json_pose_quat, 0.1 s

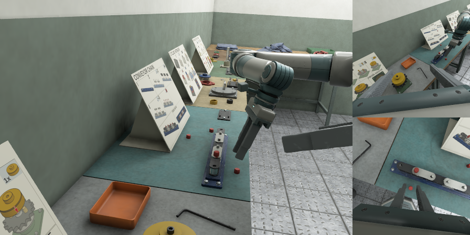R 475 3 72, 31 6 -95, 20 -98 0, 34. L 384 434 305, 77 -46 -44, -56 -82 -12, 128. Base. Camera 512 939 488, 17 -93 -32, -98 -19 6
{"right": {"position": [0.475, 0.003, 0.072], "rotation": [0.015, -0.982, -0.098, -0.160], "gripper": 0.034}, "left": {"position": [0.384, 0.434, 0.305], "rotation": [0.105, 0.801, -0.282, 0.518], "gripper": 0.128}, "base": [0.000, 0.000, 0.000]}

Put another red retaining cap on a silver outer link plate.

{"right": {"position": [0.475, 0.002, 0.052]}}
